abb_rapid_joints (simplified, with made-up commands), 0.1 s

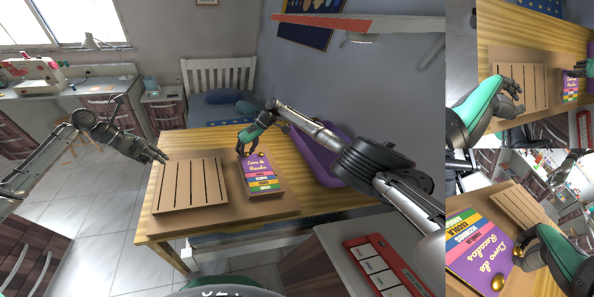R joints 71 21 -68 44 103 -85 -90, 561 -121 94, 0 0 -100, -29 96 0, 16, tips 15 29 124, 24 61 126, 6 61 125, -10 43 56, -22 42 51. L joints 31 50 -20 99 88 -87 67, 451 193 188, -38 -81 -45, -67 -9 73, 21, tips 11 -37 124, 21 -80 125, 4 -67 125, -10 -40 66, -22 -39 59. Torso joints 335. Base. Head -2 41. Camera 103 -3 557, 73 -2 -69, -3 -100 0
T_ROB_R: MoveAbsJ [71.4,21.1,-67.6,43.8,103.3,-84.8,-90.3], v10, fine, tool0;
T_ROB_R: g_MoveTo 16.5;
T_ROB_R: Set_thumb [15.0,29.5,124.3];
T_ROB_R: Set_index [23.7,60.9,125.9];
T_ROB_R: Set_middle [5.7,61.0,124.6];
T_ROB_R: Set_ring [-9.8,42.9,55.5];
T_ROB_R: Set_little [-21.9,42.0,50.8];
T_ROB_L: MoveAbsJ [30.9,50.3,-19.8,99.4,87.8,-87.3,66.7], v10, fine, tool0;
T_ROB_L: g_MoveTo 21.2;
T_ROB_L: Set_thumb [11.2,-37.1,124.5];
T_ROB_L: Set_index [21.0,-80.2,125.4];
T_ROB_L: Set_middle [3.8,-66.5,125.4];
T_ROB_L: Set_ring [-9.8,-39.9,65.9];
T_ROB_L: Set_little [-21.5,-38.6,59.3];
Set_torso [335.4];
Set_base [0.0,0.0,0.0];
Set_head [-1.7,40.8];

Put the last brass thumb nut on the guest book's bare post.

T_ROB_R: MoveAbsJ [71.3,21.2,-67.6,43.9,103.3,-84.7,-90.3], v10, fine, tool0;
T_ROB_R: g_MoveTo 1.9;
T_ROB_R: Set_thumb [18.0,48.5,118.3];
T_ROB_R: Set_index [21.4,48.6,121.7];
T_ROB_R: Set_middle [5.8,53.2,122.0];
T_ROB_R: Set_ring [-10.0,42.7,55.7];
T_ROB_R: Set_little [-21.5,42.0,50.8];
T_ROB_L: Set_thumb [11.1,-37.1,124.5];
T_ROB_L: Set_index [20.3,-79.8,125.4];
T_ROB_L: Set_ring [-9.8,-40.0,65.9];
T_ROB_L: Set_little [-21.1,-38.6,60.0];
Set_base [0.0,0.1,0.0];
